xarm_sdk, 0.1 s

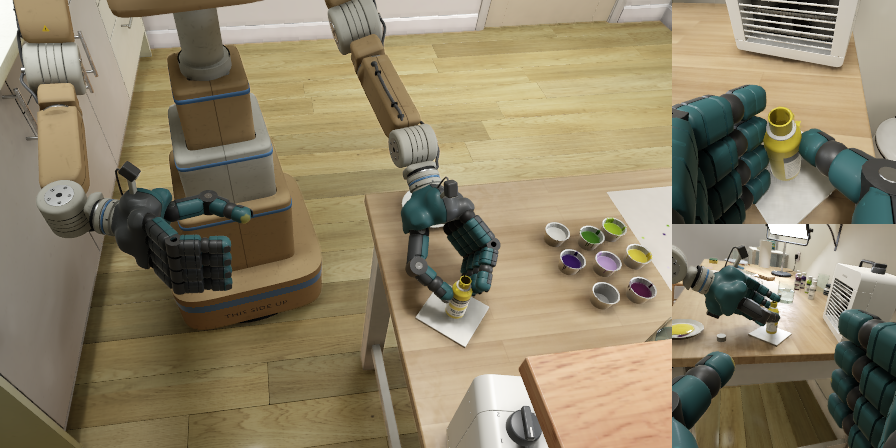R 624 -36 170, 43 90 -8, 90 -42 13, 89, tips 0 -59 181, 43 56 183, 14 56 183, -14 56 183, -43 56 183. L 760 330 76, 90 1 -44, 0 -100 -2, 25, tips 0 26 179, 43 -25 184, 14 -25 184, -14 -25 184, -43 -25 184. Camera 1164 -28 818, -61 20 -76, 29 96 2
right.set_servo_cartesian([624.4, -35.9, 170.1, 119.8, -81.1, 125.1])
right.set_gripper_position(484)
right.move_thumb(0.0, -58.8, 180.6)
right.move_index(42.7, 56.0, 183.4)
right.move_middle(14.2, 56.0, 183.4)
right.move_ring(-14.2, 56.0, 183.4)
right.move_little(-42.7, 56.0, 183.4)
left.set_servo_cartesian([759.7, 330.1, 75.8, -176.7, -64.1, -3.0])
left.set_gripper_position(137)
left.move_thumb(0.0, 25.9, 178.8)
left.move_index(42.7, -25.1, 183.6)
left.move_middle(14.2, -25.2, 183.6)
left.move_ring(-14.2, -25.1, 183.6)
left.move_little(-42.7, -25.1, 183.6)

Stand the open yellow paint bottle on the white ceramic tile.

right.set_servo_cartesian([624.6, -35.8, 170.1, 119.8, -81.1, 125.1])
right.set_gripper_position(489)
right.move_thumb(0.0, -59.6, 179.8)
right.move_index(42.7, 56.4, 183.4)
right.move_middle(14.2, 56.4, 183.4)
right.move_ring(-14.2, 56.4, 183.4)
right.move_little(-42.7, 56.4, 183.4)
left.set_servo_cartesian([760.0, 330.7, 75.5, -176.7, -64.0, -3.0])
left.set_gripper_position(55)
left.move_thumb(0.0, 9.4, 173.5)
left.move_index(42.7, -16.9, 181.3)
left.move_middle(14.2, -17.0, 181.4)
left.move_ring(-14.2, -16.9, 181.3)
left.move_little(-42.7, -16.8, 181.3)
